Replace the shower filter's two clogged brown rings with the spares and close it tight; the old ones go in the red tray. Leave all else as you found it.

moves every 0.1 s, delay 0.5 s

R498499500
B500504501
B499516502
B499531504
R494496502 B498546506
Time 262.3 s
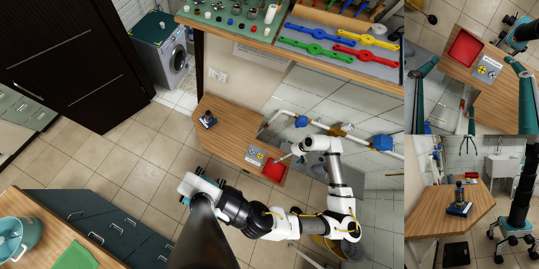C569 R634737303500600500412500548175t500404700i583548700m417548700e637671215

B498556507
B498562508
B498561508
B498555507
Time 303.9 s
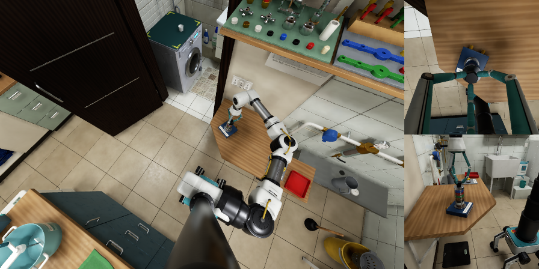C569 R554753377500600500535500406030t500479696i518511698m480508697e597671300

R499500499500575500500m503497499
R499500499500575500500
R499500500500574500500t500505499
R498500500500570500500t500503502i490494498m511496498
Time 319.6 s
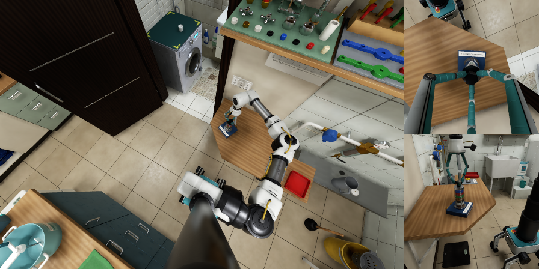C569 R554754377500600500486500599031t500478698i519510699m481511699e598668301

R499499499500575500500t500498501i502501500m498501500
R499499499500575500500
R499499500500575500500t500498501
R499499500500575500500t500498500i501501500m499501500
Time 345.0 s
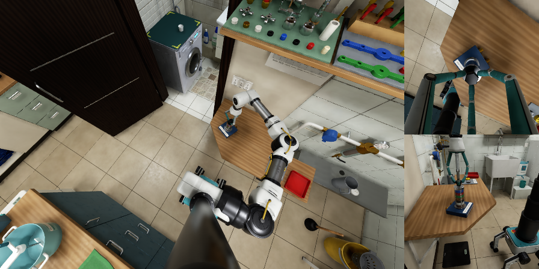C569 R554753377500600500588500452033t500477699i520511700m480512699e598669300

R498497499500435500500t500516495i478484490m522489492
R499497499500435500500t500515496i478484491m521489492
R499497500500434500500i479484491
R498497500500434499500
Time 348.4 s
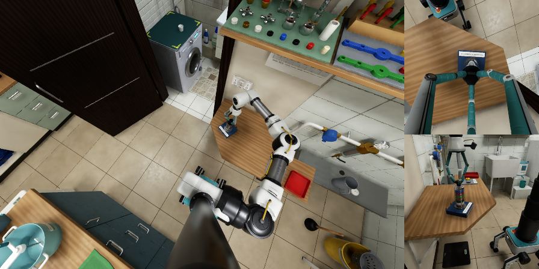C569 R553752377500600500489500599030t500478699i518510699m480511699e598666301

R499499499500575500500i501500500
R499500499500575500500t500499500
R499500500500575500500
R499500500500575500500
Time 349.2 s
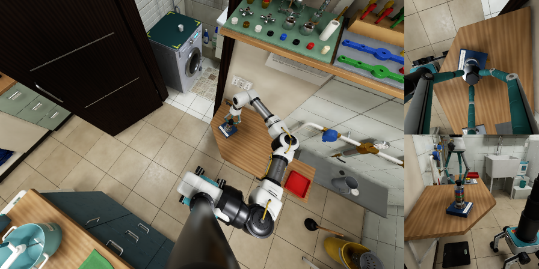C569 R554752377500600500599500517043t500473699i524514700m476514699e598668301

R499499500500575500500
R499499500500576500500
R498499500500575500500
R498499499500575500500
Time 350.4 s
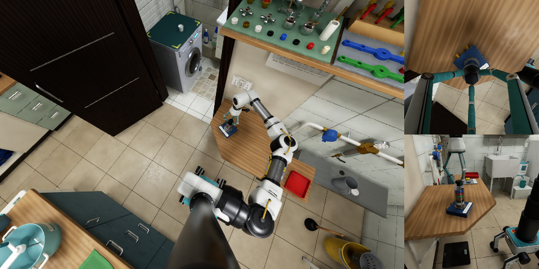C569 R554753377500600500436500424043t500472699i524514700m476514699e598671300

hold
hold
R499499499500499500500t500504500i495498500m504498500
R499499499500497500500
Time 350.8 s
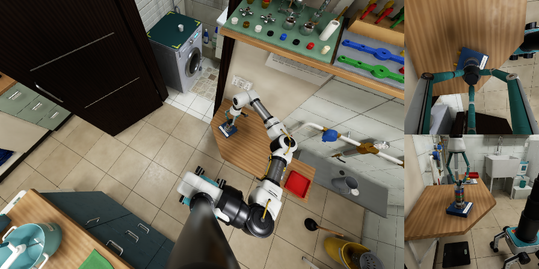C569 R554753377500600500408500460043t500472699i524514700m476514699e598672300

R499498499500490500500t500504500i495498500m504498500
R499498499500480500500t500504500i497498500m504498500
R498498500500463499500t500504500m503498500
R498499500500447499500t500505499i492495498m508495498
R498499500500435499500t500522492i471483487m528484487
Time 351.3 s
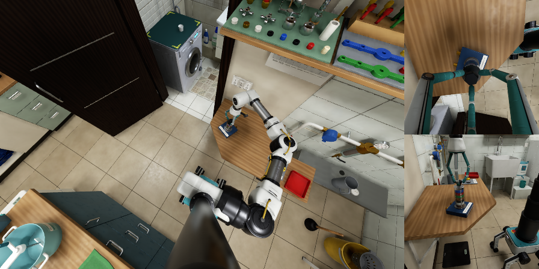C569 R554753377500600500408500461038t500474699i522513700m478513699e597672300

R498498500500430500500t500536484i454473474m545475475
R499498500500428500500t500534485i457474475m542477477
R498497499500428500500t500530488i461475479m539479480
R498497499500428500500t500528489i462475479m538479480
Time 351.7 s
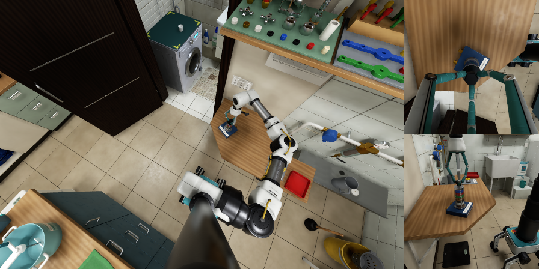C569 R554753377500600500420500439030t500478699i518511700m482510700e598672300

R498498499500428500500t500529489i459473477m540477479
R499498499500427500500
R499498500500427499500
R499498500500427499500
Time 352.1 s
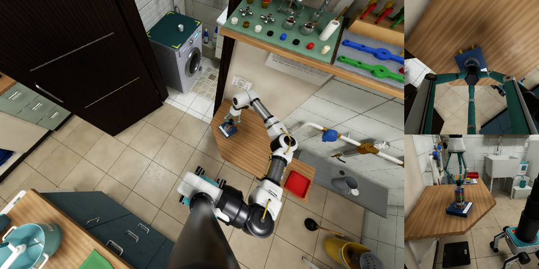C569 R554753377500600500483500402024t500482697i516511699m484510698e597670300

R498498500500428500500
R498499499500428500500t500529489i460474478m539478480
R499498499500428500500
R499498499500427500500
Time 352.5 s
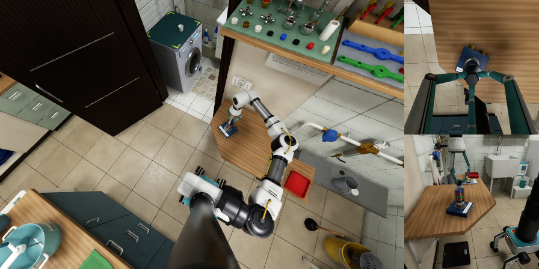C569 R554753377500600500557500418024t500482697i516511699m484510698e598669300

R498498500500427500500
R498499500500427500500t500528489i461474478
R498498500500428500500
R498498500500428499500
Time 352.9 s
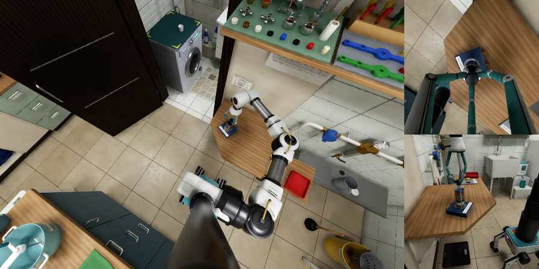C569 R554752377500600500598500482024t500482697i516511699m484510698e597668301

R498498500500428499500i460473477m540478479
R498498499500427500500
R498498499500431500500
R498498499500449500500t500530488i458473476m542478478
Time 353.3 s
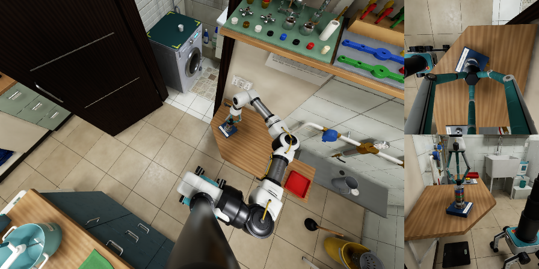C569 R554752377500600500582500557024t500482697i516511699m484510698e598667301

hold
hold
hold
hold
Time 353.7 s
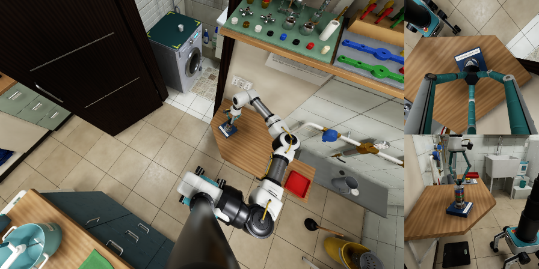C569 R554752377500600500518500598024t500482697i516510699m484510698e598666301

hold
R500490499
R501482497
R506478488500502500500
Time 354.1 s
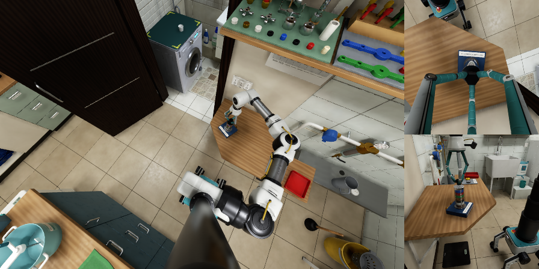C569 R553752377500600501484500599024t500482697i516510699m485510698e598666301

R513482476500503500500t500529489m540477478
R522496461500505500500
R529510451500506500500
R532524445499507500500
R532533444499507500500
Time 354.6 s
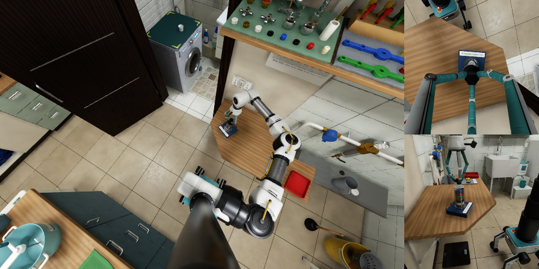C569 R554750377500600501483500599024t500482697i517510699m485510698e598665300

R531539445499507500500
R530543447499507500500
R529545449499507500500
R528548450499507500500
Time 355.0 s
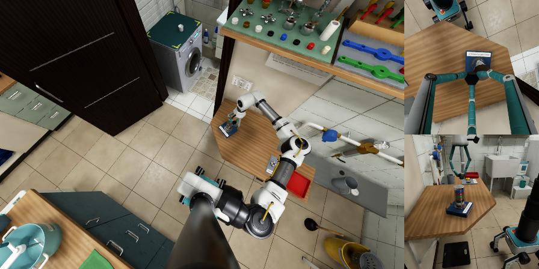C569 R560747368500600501488499599024t500482697i516510699m485510698e608663293

R526551453500507500500
R525554456500507500500
R521557463500507500500
R516556471500506500500
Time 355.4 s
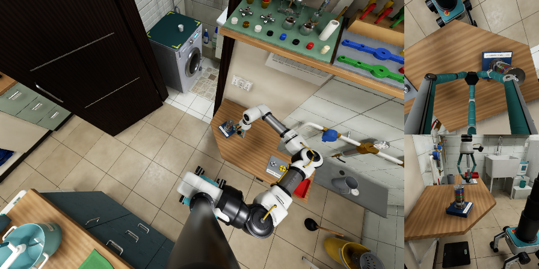C569 R570759351500600501495499600024t500482697i516510699m485510698e620668279

R509550482
R504539491500503499500t500522493i467479484m531482486
R500525497t500507498i488493496m511494496
R499514499t500499500i501500500m500501500
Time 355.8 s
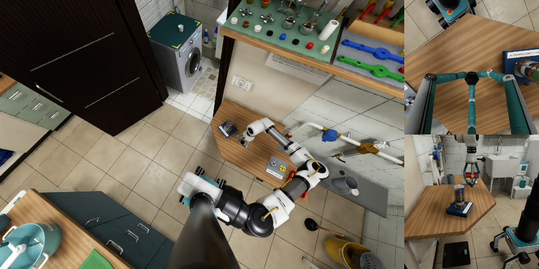C569 R579775336500600500503500600024t500482697i516510699m485510698e627675266

Ri501501500m499501500
Rt500499500i501501500m499501500
Rt500498500i501501500m498501500
Rt500494500i506503500m494503500
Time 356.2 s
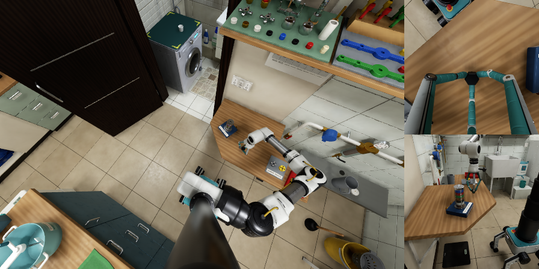C569 R583791329500600500508500600025t500481697i516510699m485510698e627682261

Rt500492501i507503500m493503500
Rt500494501
Ri502501500m497501501
R499493499t500499501
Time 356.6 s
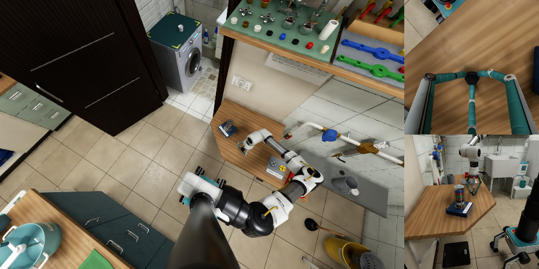C569 R583795329500600500509500600030t500479698i519512699m483511699e626684262

R499484499
R497469503t500494500i505503500m494503500
R494455508t500488500i510506500m490506500
R488446517500501500500t500490500
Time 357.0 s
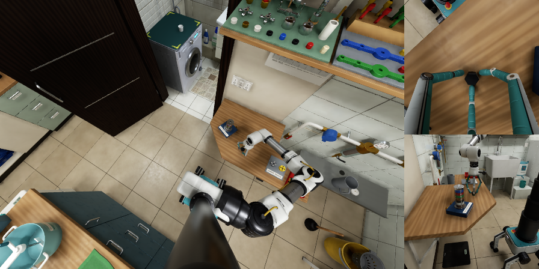C569 R583795329501600500509500600045t500471699i525515699m476514699e626684261

R483444526500502500500
R477445533m498501500
R474448539500502500500
R471451543500502500500
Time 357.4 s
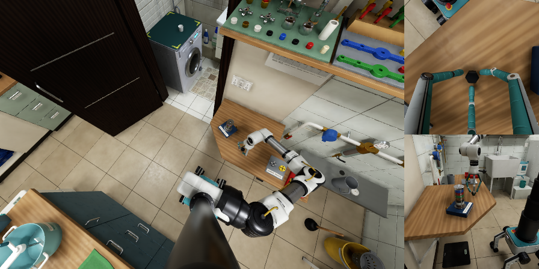C569 R583792329501600500509500600049t500469699i527515699m473515700e627682261

R470454545500503500500
R469457548
R468460549500503500500
R467463551
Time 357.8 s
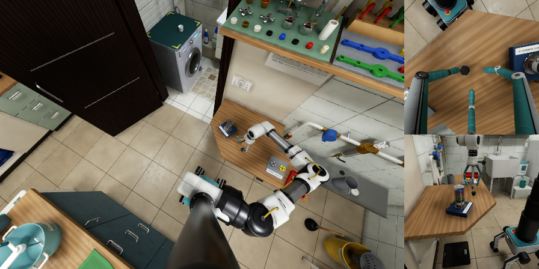C569 R579775336500600500511499599069t500459699i535521699m465521700e627675266

R466467552500502500500
R466473552500502500500
R467483550
R473495542501502500500
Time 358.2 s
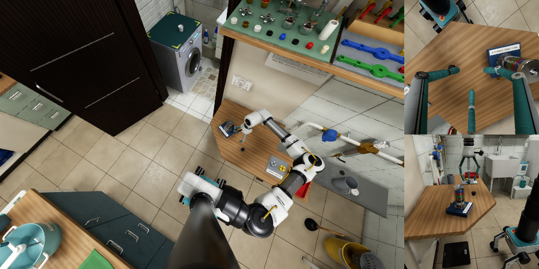C569 R571761349500600500513500599069t500459699i535521699m464521700e620670278

R480508529
R488512516
R494510507
hold
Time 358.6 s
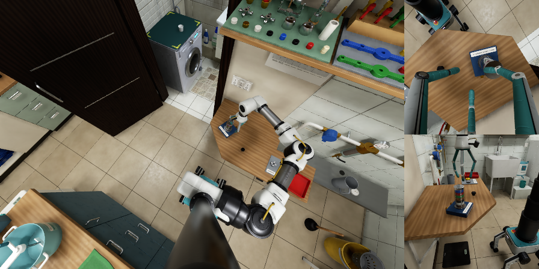C569 R561750366500600500516500599069t500459699i535521699m464521700e609666292

hold
hold
hold
R499507499
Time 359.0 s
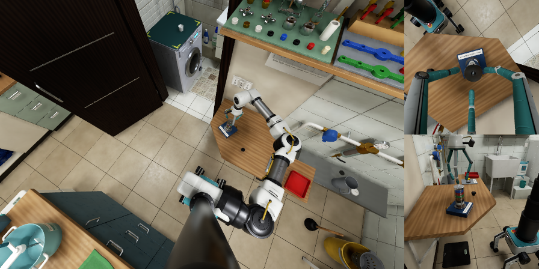C569 R554751376500600500517500598069t500459699i535521699m464521700e599667300

R500515499
R500525499
R499530499
R499529499500500499500
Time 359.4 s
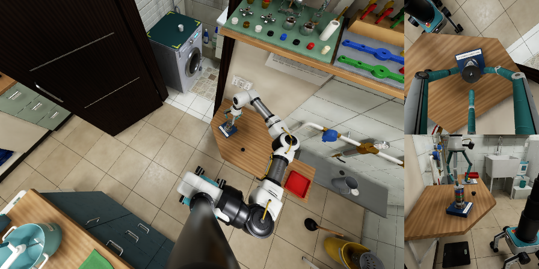C569 R554752377500600500517500598069t500459699i535521699m464521700e598667300

R499524500t500503500i498499500m502498500
R499516500t500505500i496497500m504497500
R499510500t500505500m504497500
Rt500505500i496497500m505498500
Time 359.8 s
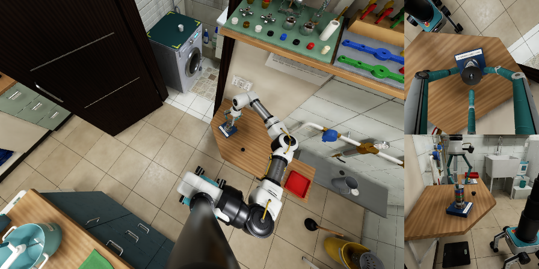C569 R554757377500600500517500598069t500459699i535521699m464521700e598669300

Rt500505500i496498500m505498500
Rt500505499i494497499m507497499
Rt500521494i473485491m526485491
Rt500538486i453473479m546473479
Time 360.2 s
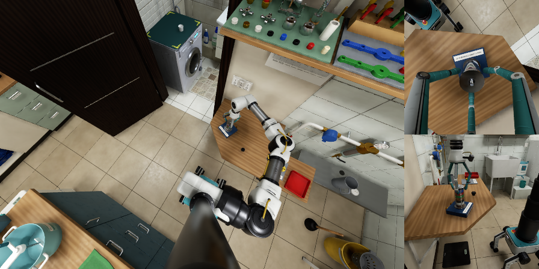C569 R554764377500600500517500598063t500463700i533519699m467519700e596674300

Rt500542484i448469475m551470475
R498494499t500536488i454471479m546473479
R498485499t500533489i457471480m543474480
R498471500t500531490i459472482m541475482
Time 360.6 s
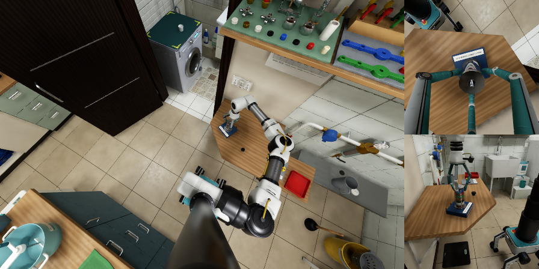C569 R554765377501600500517500598054t500467699i529517699m472517700e596674300

R498455500t500530491i460473483m540476483
R498441500t500529491i461473483
R499433499
R498429499
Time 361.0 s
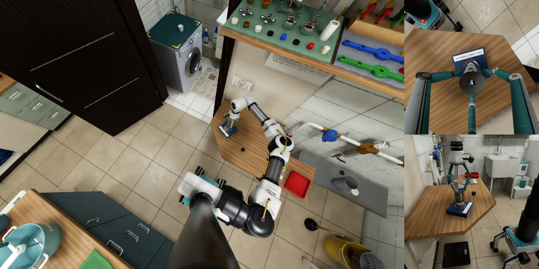C569 R554765377501600500517500598050t500470698i528518699m473517699e596674300

R499429499t500530491i459473483
R501434499499501500500t500532490i457473481m541475482
R507445499499503500500
R518463500499505500500
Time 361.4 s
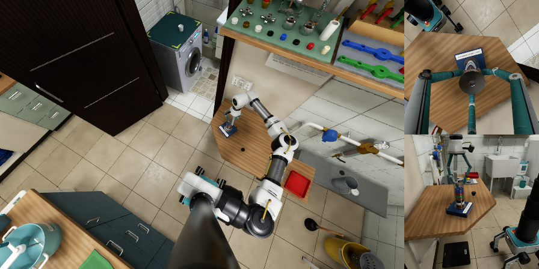C569 R554752377501600501517499598050t500470698i528517699m473517699e598669300

R533484500500507500500
R545505500500508500500t500531490i458472481m541476482
R553523500500509500500
R554535500500510500500
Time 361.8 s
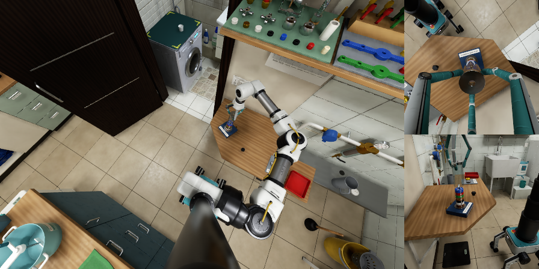C569 R554731377501600500518500598050t500470698i528517699m473517699e600658300

R552543501500510500500
R548549500500510499500
R544553500500510499500t500532490i457472481m542475482
R539557500500510499500
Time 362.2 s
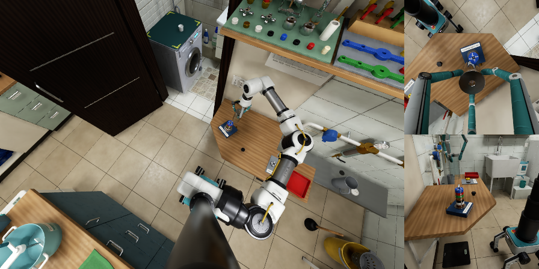C569 R565726377500600500525500597050t500470698i528517699m473517699e603654298

R534560500501510500500
R527561500501510500500t500531490i458472481
R519561499501510499500
R511554499501508499500m541476482
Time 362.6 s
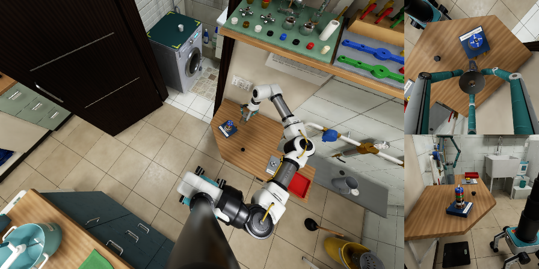C569 R581740378500600500535500594050t500470698i528517699m473517699e608660293

R504543499
R501530499t500516496i477485493m522487493
R499517499t500500501i500500501m500500501
R499509499500500500500t500499500i501501500m499500500
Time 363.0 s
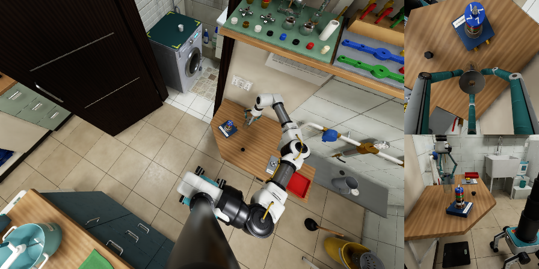C569 R592759378500600500545500589050t500470698i529517699m474517699e608669292

Rt500499500i501501500m499501500
Rt500499499i501501499m499501499
Rt500498500i502501500m498501500
Rt500494500i504502500m494503500
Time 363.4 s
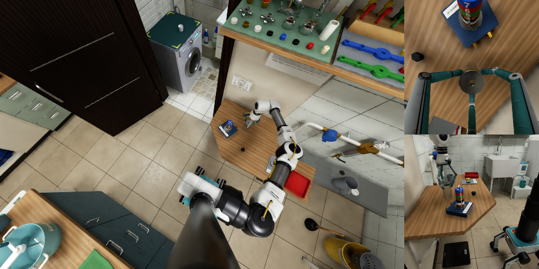C569 R594773378500600500550500586051t500469698i529517699m473517699e605677292

Rt500492501
Rt500495501
R499497499m498500500
R499488499
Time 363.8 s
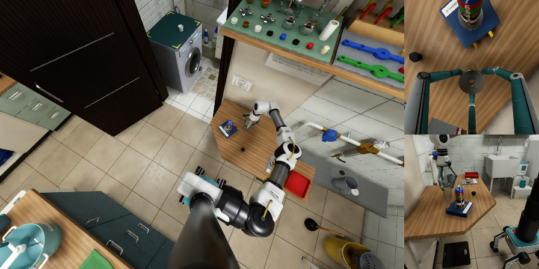C569 R594775378500600500550500586057t500466698i531519699m471518699e605678292

R499478499
R497465500
R493457499
R481455499
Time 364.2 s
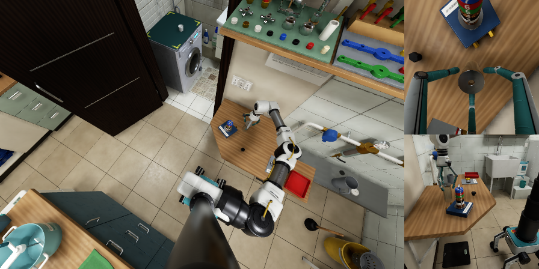C569 R594775378500600500550500586068t500459699i535520699m466521699e605678292

R467456499t500502500i498499500m502499500
R452462499t500504500i496498500m504498500
R443467499t500505500
R437473498t500506499i492495499m508495499
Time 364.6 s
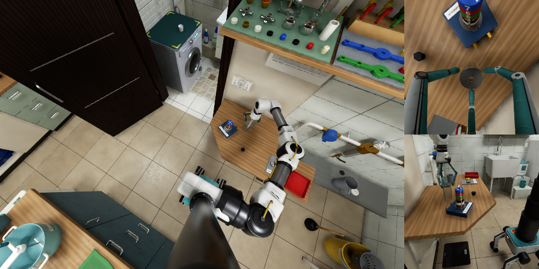C569 R594768378500600500550500586068t500459699i535520699m465520699e606676292

R435479498t500522495i473484492m527484492
R435486498t500500501i501500501m499500501
R438494498t500493502
R451503498i516509504
